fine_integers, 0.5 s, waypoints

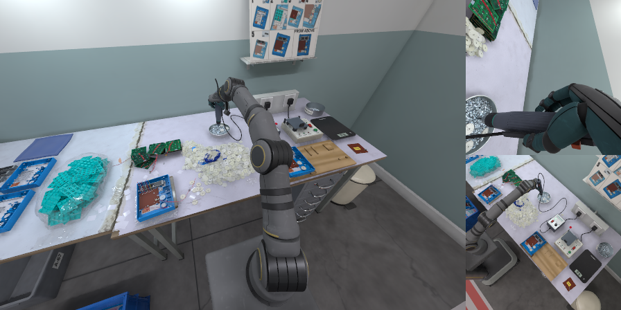R 722 -5 197, 50 -28 -82, 63 77 13, 32, tips 13 14 105, 20 59 106, 6 59 106. Base. Head -17 45. Camera 18 135 573, 67 -21 -71, -29 -96 0
72163,-485,19695,9022,23655,-1116,3211,1335,1418,10490,2038,5895,10561,551,5883,10568,0,0,0,-2984,7867

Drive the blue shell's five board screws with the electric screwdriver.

73677,-323,17295,9017,23607,-1113,1739,1279,2651,10289,1914,5296,10432,546,5289,10352,31,15,-1,-2986,7867
